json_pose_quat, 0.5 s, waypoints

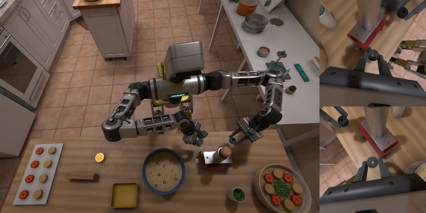R 357 69 130, 27 46 -84, 86 -51 0, 31. L 375 249 129, 17 -51 -85, -95 -31 -1, 31. Base. Camera 559 -128 911, -49 2 -87, 13 99 -5
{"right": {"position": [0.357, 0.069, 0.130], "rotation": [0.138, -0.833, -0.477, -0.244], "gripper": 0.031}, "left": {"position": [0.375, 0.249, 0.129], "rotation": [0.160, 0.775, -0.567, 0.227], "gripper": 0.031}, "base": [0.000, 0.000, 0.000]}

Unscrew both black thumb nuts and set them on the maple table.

{"right": {"position": [0.337, 0.064, 0.044], "rotation": [0.126, -0.858, -0.432, -0.249], "gripper": 0.022}, "left": {"position": [0.357, 0.259, 0.044], "rotation": [0.152, 0.804, -0.527, 0.231], "gripper": 0.022}}
